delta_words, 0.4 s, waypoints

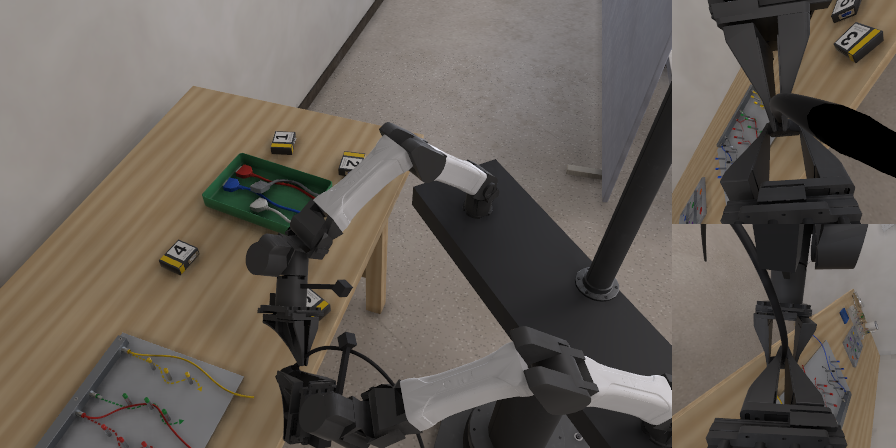R -96 920 529, -7 58 -81, -73 -58 -36, 6. L -121 958 519, -68 49 55, 72 60 36, 39. Camera 1096, -3 73 68, 100 4 0

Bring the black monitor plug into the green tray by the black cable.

R right 0 tipaway 0 close 6 L tipaway 0 close 10
